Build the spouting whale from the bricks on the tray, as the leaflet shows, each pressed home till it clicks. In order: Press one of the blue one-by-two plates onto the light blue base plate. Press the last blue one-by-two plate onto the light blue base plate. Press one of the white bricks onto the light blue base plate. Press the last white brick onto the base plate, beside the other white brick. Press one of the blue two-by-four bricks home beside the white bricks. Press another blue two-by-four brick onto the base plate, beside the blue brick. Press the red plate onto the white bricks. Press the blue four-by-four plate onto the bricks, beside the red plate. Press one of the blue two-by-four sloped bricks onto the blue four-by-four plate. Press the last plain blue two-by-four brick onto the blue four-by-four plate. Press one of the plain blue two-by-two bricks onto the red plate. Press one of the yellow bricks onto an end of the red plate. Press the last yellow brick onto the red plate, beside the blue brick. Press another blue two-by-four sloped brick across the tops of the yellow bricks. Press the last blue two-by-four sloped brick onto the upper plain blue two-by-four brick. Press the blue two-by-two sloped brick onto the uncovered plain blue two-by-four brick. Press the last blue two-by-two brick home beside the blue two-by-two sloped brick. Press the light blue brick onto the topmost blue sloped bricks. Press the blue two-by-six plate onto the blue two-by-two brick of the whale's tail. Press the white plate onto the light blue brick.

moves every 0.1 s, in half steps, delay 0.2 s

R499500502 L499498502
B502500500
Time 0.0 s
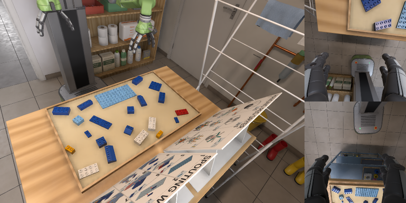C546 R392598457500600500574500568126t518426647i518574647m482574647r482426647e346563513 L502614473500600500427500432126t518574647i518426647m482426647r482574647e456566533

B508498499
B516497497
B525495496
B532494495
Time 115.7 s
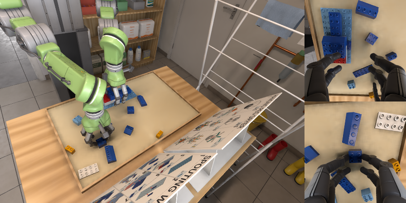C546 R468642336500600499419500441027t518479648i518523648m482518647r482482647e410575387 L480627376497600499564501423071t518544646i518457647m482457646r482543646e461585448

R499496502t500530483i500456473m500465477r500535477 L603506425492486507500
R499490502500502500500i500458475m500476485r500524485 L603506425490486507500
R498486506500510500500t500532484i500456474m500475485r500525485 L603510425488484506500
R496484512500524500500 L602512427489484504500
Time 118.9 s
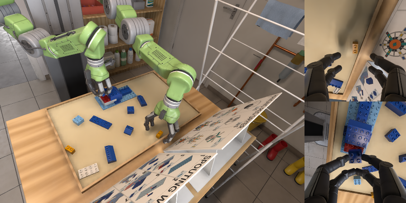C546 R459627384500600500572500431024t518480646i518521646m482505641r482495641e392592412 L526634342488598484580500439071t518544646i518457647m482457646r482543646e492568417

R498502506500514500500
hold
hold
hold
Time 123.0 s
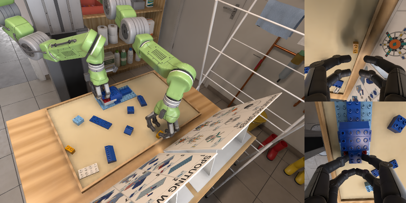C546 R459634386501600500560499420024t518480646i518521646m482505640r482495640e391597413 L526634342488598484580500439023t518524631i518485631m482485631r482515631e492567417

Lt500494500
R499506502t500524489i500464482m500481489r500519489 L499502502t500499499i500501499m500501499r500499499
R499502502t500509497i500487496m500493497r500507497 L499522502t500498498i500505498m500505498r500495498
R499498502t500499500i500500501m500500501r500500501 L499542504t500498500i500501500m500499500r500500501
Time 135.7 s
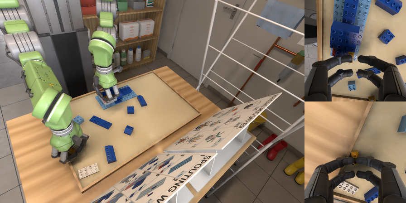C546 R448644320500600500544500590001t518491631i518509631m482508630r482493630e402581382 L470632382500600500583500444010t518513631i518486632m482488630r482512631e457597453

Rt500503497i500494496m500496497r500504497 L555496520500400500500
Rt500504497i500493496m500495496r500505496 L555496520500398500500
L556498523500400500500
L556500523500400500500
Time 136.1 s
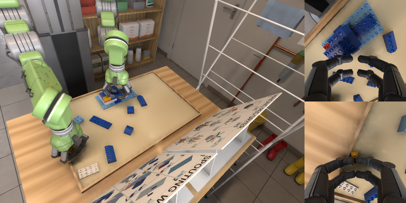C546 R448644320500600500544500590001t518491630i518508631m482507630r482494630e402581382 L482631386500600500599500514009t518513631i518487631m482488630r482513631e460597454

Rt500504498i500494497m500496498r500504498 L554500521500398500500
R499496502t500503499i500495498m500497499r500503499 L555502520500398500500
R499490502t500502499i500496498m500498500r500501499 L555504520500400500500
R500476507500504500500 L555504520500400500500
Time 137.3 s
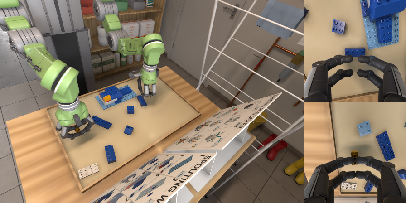C546 R450633341500600499587500549001t518491631i518508631m482507630r482494630e396584398 L512634396500600500459500591009t518513631i518487630m482488630r482513631e470600455

R510482621503598500500 Le494462505
R510484621503598500500e475508546
R510486619503596500500e474496540
R508494607502588501500e477500533
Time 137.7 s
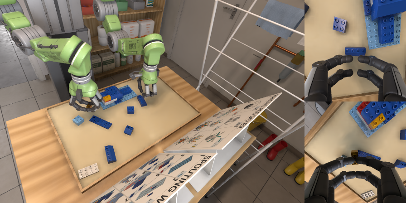C546 R453629367500600499598500479001t518491631i518508631m482506630r482494630e390588409 L512634396500600499459500591009t518513631i518487630m482488630r482513631e470600455

R506504593502576501500e485512523
R504510566503554500500
R504508541501532498500
R501504518501516498500t500504498i500494496m500496498r500504498
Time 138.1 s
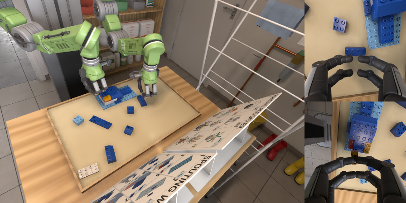C546 R455628388499600499568500427001t518491631i518508631m482506630r482494630e386590415 L512634396500600499459501591009t518513631i518487630m482488630r482513631e470600455

Rt500502499i500496498m500498499r500502499
Rm500499499
Rr500502499
hold
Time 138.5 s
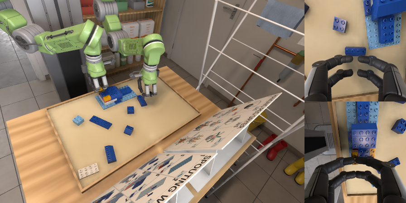C546 R455629391500600500560500420001t518491631i518508631m482507630r482494630e386591416 L512634396500600499459501591009t518513631i518487630m482488630r482513631e470600455

hold
Lt500502502i500498502m500497502r500502502
Lt500513510i500485512m500485512r500515512
Lt500536517i500463518m500462518r500537518
Lt500549514i500450514m500450514r500550514
Lt500542505i500455504m500455504r500545504
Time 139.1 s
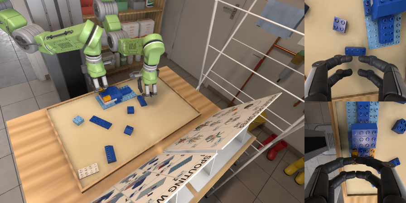C546 R455629391500600500560500420001t518491631i518508631m482507630r482494630e386591415 L512634396500600499459501591026t518521638i518479639m482479638r482521639e470600455

Lt500526498
Lt500513497i500488497m500488497r500512497
Lt500504500
Lt500500501
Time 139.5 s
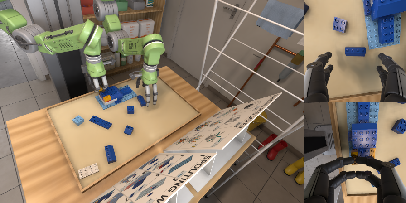C546 R455629391500600500560500420001t518491631i518508631m482507630r482494630e386591415 L512634396500600499459501591126t518570647i518429648m482429647r482571648e470600455

Lt500501500m500499500
R499506502 Lt500490499i500506500m500506500r500494500
R497518500 Lt500489499i500511500m500512500r500489500
R497524500 L499496502t500490499i500512500m500512500r500488500
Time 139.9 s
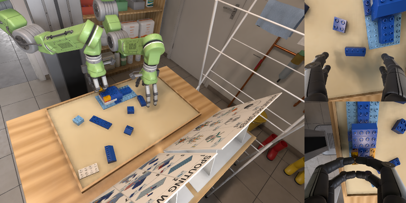C546 R455629391500600500560500420001t518491631i518508631m482507630r482494630e386591415 L512634396500600499459501591126t518573647i518427647m482426646r482573647e470600455

R501524498 Lt500493500i500511500m500511500r500489500
R503520500 Lt500494500i500511500m500512500r500489500
R502512501 Lt500495500i500511500m500512500r500489500
R500506503 Lt500495500i500511500m500511500r500489500
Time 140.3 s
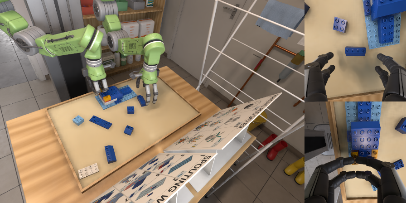C546 R455634391500600500560500420001t518491631i518508631m482507630r482494630e386595416 L512634396500600499459501591102t518559647i518441647m482442647r482558647e470600455

R499508502 Lt500494500i500504500m500505500r500496500
R499510502 Lt500492500i500505500m500504500r500496500
R499510502i500495497m500497498r500503498 Li500501500m500501500r500500499
R499512502t500503498m500496498 L500500500t500500501i500507500m500508500r500493500
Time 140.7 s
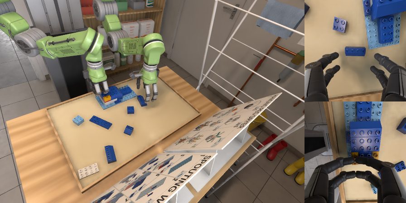C546 R456636391501600500560500420001t518491631i518508631m482507630r482494630e386596416 L512634396500600499459501591084t518552647i518452647m482453647r482548647e470600455

R499514502t500504499i500494497r500504498 Lt500501500i500502500m500501500r500498500
R499514502t500505499m500495498r500505498 Li500500499
Lt500494500i500505500m500504500r500495500
R499512502 Lt500497500i500499500m500499500r500501500
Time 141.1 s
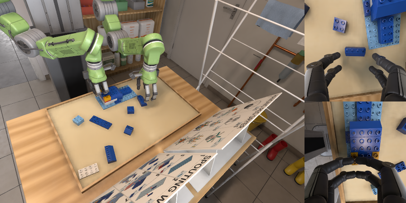C546 R456636391502600500560499420001t518490630i518508630m482507629r482494630e386596415 L512634396500600499459501591077t518549647i518456647m482457647r482544647e470600454

R499508502499500504500r500505497 Lt500498500i500502500m500502500r500498500
R499506502 Lt500499500i500497500m500497500r500503500
R499506502 Li500498500r500502500
hold
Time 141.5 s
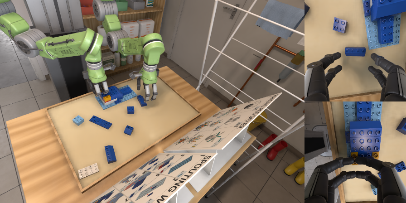C546 R456636391501600500560499420001t518491630i518508630m482507630r482495630e386596415 L512634396500600499459501591073t518546647i518457647m482457647r482543647e470600454

hold
R497498500t500504498i500495498m500496498r500503498 L499518502e496506505
R498492503t500501499i500498499m500499499r500501499 L499538502e494512508
R496488505t500499500i500500499m500501500r500499500 L499540502
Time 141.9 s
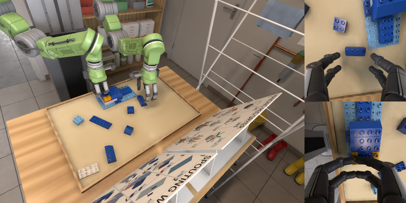C546 R456636391500600500560500420001t518491631i518508630m482507630r482495630e386595415 L512636396500600500459500591074t518545647i518455647m482455647r482545647e470600455

R493488510t500498500i500501500r500499500 L499528502
R489494514t500497500i500503500m500502500r500498500 L496512502
R489500514t500497500i500504500m500505500r500494500 L496504502
R491506508i500504500
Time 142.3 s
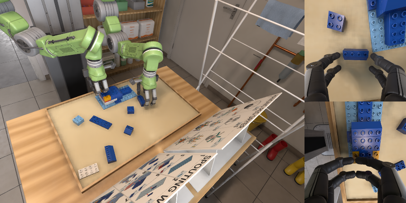C546 R455634393500600500560500420003t518489631i518509630m482508630r482493630e385595416 L512642396500600500459500591074t518545647i518455647m482455647r482545647e469603456

R496510502
R500512500
R499516502
R498518503i500502502
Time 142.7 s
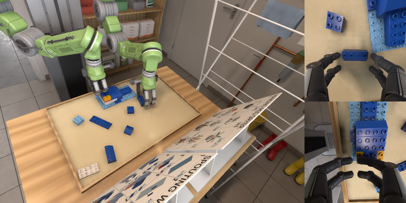C546 R454636394500600499560499420008t518487631i518511629m482513630r482488630e384596416 L512642396500600499459501591074t518545647i518455647m482455647r482545647e469603456

R498518503i500503504
Ri500504506
Ri500505508
R495506504i500506509
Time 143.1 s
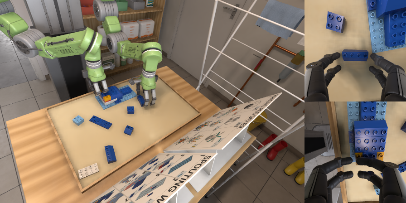C546 R454637393501600499560499420006t518487631i518510625m482513630r482487630e384597416 L512642396500600499459501591074t518545647i518455647m482455647r482545647e469603456

R494498505i500507509
R496494505i500507508
R498494503i500507507
R497496500
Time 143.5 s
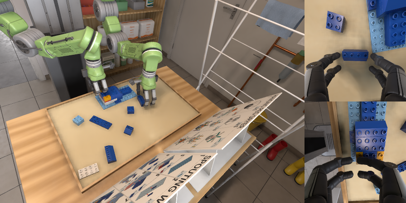C546 R454635394501600500560499420008t518487631i518512631m482513630r482487630e384596417 L512642396500600499459501591074t518545647i518455647m482455647r482545647e469603456

hold
Ri500504502
hold
R498500499i500503501 Lt500498500i500503500m500503500r500497500
R500488497500496500500i500502500m500499500 Lt500492500i500508500m500508500r500492500
R503478490499488502500 L499500502t500489500i500512500m500512500r500488500
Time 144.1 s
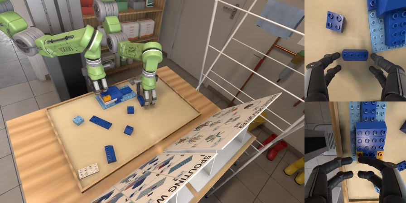C546 R454634394500600500560500420011t518487631i518514633m482513630r482487630e384595416 L512642396500600499459501591074t518545647i518455647m482455647r482545647e469603456

R510480475499470502500i500498498 L499500502t500488500i500512500m500512500r500488500
R517490458498450503500i500497497 L499500502t500500499i500499500m500512500r500488500
R526494440495428504500i500497498 Lt500488497i500517497m500514497r500486497
R533494424495412504500e541470473 Lt500475493i500536490m500528490r500472490
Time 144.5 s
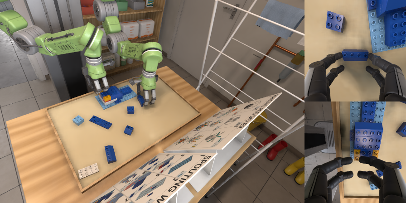C546 R456631390499600499572500431011t518487631i518515633m482512630r482487630e388591415 L512642396500600499459501591060t518537648i518461647m482467647r482533647e469603456

R535494416494402501500i500499499e540470470 L500496500t500466489i500549481m500537482r500463482e500498500
R533496414493400500500e537476468 L497490500500502500500t500467489i500547481m500527487r500473487e501502498
R533498414491398498500 L490478500500510500500t500462486i500551478m500516492r500484492
R536498414492398497500 L483464499500522500500m500515493r500485493
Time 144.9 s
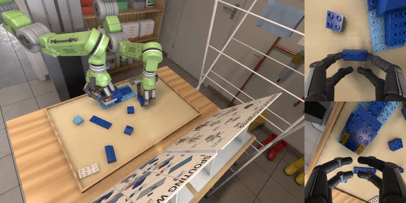C546 R463630373499600495600501490009t518487631i518513631m482512630r482487630e397585408 L512642396500600499459501591057t518536646i518463647m482495638r482505638e469603456

R534500413494398495500 L471460498500544500500
R533502414492398494500 L458460496500564500500
R534502413493398492500 L448460493501580498500
R534504413495398491500 L440462492501592498500
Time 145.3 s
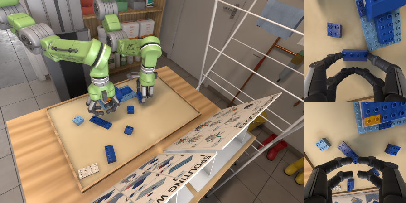C546 R471631354506600492579500561009t518487631i518512630m482512630r482487630e404581399 L508635395500600499483501598056t518535646i518463647m482495639r482505639e467599456

R534504410496398492500 L439464491502596501500
R534506413497400490500 L439466491502596501500
R533506422497410490500 L440478492500598500500
R524506435499426492500 L440490492500598500500
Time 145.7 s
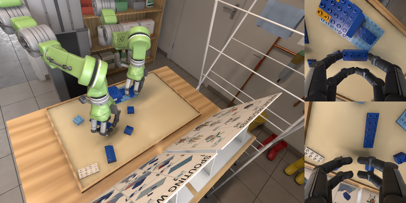C546 R479632335514599498515500599009t518487631i518512630m482512630r482487630e413575384 L495627393500600500548500588056t518535646i518463647m482495639r482505639e462591458

R517506455499448494500 L439498494500596500500
R511506473498468496500e518492466 L439500494500596500500
R505504491500484497500e509508485 L439500494500596500500
L438500492500596500500
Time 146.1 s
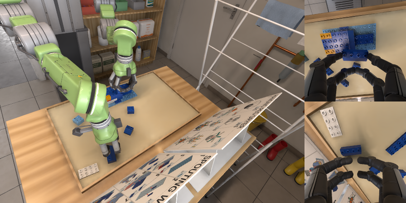C546 R484634322517598507467499594009t518487631i518512630m482512630r482487630e419568373 L482625391501600499594500533056t518535646i518463647m482495639r482505639e458587461

R499496502498500499500 L438502492500596500500
L440504492500596500500
L448504493500588500500
L454506495500574500500
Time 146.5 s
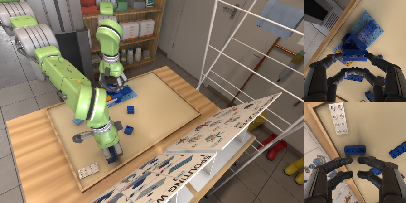C546 R484634321518598507463500593009t518487631i518512630m482512630r482487630e419569373 L469626389501600500593499462056t518535646i518463647m482495639r482505639e454585462

L467506497499552502500
L480506500500532503500
L490502500500514500500
L497500500500504500500
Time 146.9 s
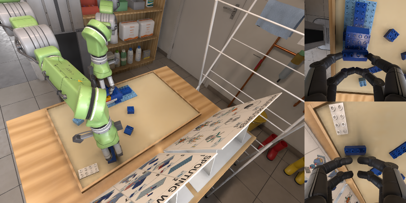C546 R484634321518598507463500593009t518487631i518512630m482512630r482487630e419569373 L461627388500600500564500423056t518535646i518463647m482495639r482505639e453584463

hold
hold
Ri500500501m500501501r500500501 L499498502
Rt500493506i500507507m500507507r500493507
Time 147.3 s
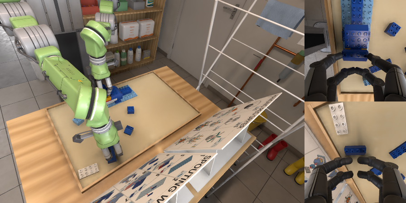C546 R484634321518598507463500593009t518487631i518512630m482512630r482487630e419569373 L460628388500600500561500421056t518535646i518463647m482495639r482505639e453584462

Rt500476515i500525516m500526516r500475516
Rt500454517i500542517m500542517r500459517
Rt500454509i500548509m500548509r500452509
Rt500465500i500534501m500534501
Rt500482497i500522497m500522497r500478497
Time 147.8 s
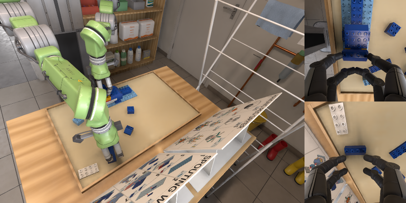C546 R484634321518598507463500593075t518452649i518544649m482544648r482456649e419569373 L460627388500600500561500421056t518535646i518463647m482495639r482505639e453584462

Lm500514492r500486492
Lt500463487
Rt500499500
hold
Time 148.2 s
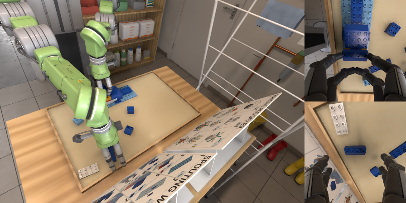C546 R484634321518598507463500593126t518427647i518573647m482573647r482427647e419569373 L460627388500600500561500421056t518535646i518463647m482495639r482505639e453584462

Rt500502500i500499500m500498500r500501500e501510498
Rt500510500i500493500m500493500r500507500 L502502501
Rt500512500i500488500m500488500r500512500 L503506500
Rt500511500i500489500m500488500r500511500 L502506501m500515491r500485491
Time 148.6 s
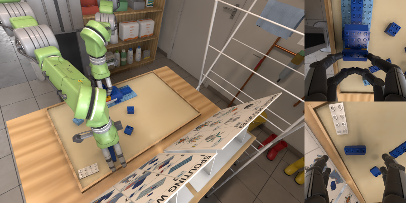C546 R484634321518598507463500593126t518428647i518573647m482572647r482427647e419571373 L460628388500600500561500421056t518535646i518463647m482495639r482505639e453584462

Rt500507500i500490500m500489500r500511500 L499506502
Rt500506500i500490500m500488500r500511500 L499506502
Rt500504500i500489500m500488500r500511500 L499506502
Rt500505500i500490500m500490500r500511500 L499508502
